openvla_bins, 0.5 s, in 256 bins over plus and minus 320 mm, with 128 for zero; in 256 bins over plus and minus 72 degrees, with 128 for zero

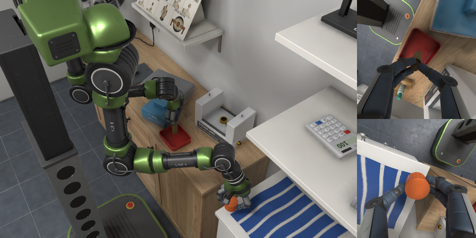R 192 302 1231, -6 68 73, -86 -41 31, 36, tips 0 -27 145, 12 26 146, -12 26 146. L -17 5 1547, -2 75 67, 51 -57 65, 4, tips 0 11 145, 12 -10 146, -12 -11 147. Base. Camera 1232, -2 -70 -71

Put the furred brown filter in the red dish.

128 128 128 128 128 128 43 128 128 128 128 128 128 128 128 128 129 139 140 125 127 129 0 128 128 128 128 128 128 128 128 128 128 128 128
